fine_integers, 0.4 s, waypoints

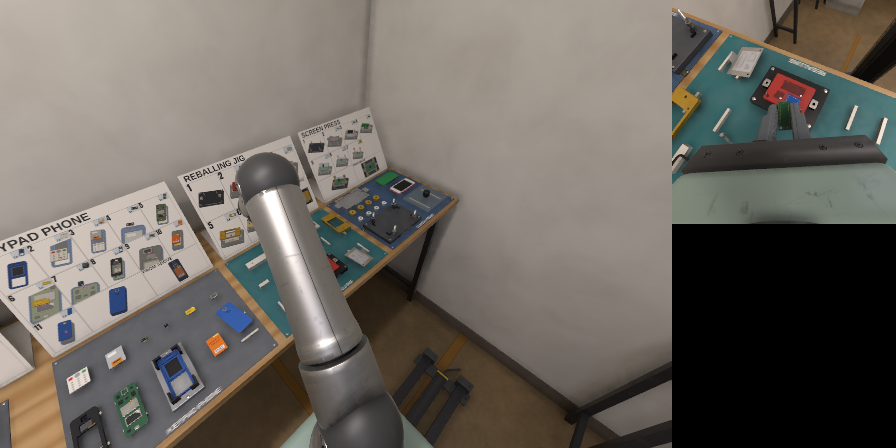R 470 -245 71, -61 -38 -70, -53 85 0, 17. Base. Camera -7 92 707, 54 -51 -67, -69 -72 0
47023,-24484,7055,6463,-22705,2722,1741,0,0,0

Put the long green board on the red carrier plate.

43592,-25134,6348,12522,-19223,6280,1347,0,1,0
